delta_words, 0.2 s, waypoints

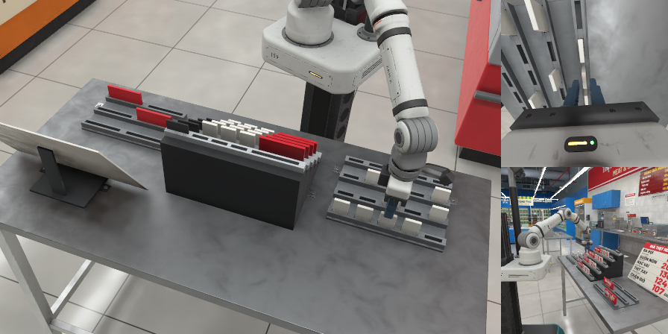R 351 883 774, -1 100 0, -35 0 -94, 20. Base. Camera 957, 2 70 71, 100 -3 0

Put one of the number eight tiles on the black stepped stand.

R down 2 away 1 tipaway 0 B500500500
